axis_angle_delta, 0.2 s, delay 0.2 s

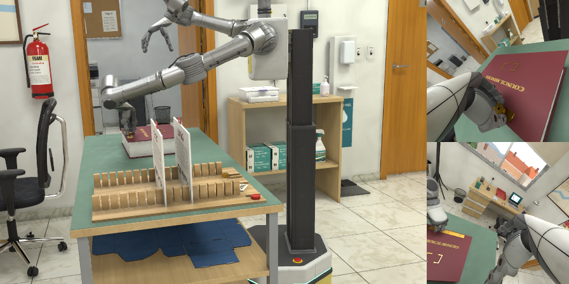R 557 76 1284, 0 0 -100, 100 0 0, 104, tips 9 -10 133, 25 112 135, 7 113 135, -11 113 131. L 657 341 949, 0 0 -100, 20 98 0, 22, tips 15 -28 134, 26 -64 136, 6 -67 135, -11 -43 71. Base. Camera 212 2231 1333, 5 -97 -23, -100 -4 -3

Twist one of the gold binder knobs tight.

right position: 0.0 0.0 0.0; rotation: 0.97 0.17 -0.18 0.1
left position: 0.1 0.1 0.0; gripper: 0.3; thumb: 0.1 -1.0 -0.2; index: -0.1 0.3 -0.2; middle: 0.0 0.6 -0.2; ring: 0.0 0.0 -0.3
base: 0.0 0.0 0.0
